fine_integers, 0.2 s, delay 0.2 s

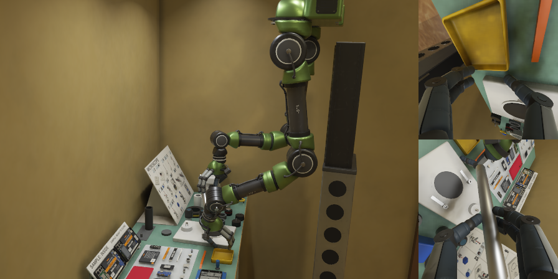R 420 57 972, 26 62 -74, 38 64 67, 15, tips 0 -17 143, 12 15 145, -12 15 148. L 293 188 810, -34 -30 -89, 94 -16 -31, 51, tips 0 36 145, 12 -32 147, -12 -32 147. Base. Camera -105 1579 1591, 31 -92 -23, -95 -32 3
42044,5663,97185,6978,27468,10778,1517,0,-1715,14333,1152,1509,14509,-1151,1514,14751,29348,18844,80968,-22721,-20322,7293,5125,0,3650,14548,1152,-3156,14662,-1151,-3216,14694,0,0,0

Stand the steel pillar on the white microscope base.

43238,6391,98591,2396,27251,9936,65,0,1187,12733,1152,-965,13263,-1152,-1884,12852,28625,17956,80830,-22920,-19933,7754,3410,0,2716,14523,1152,-3166,14655,-1152,-3195,14714,0,7,1
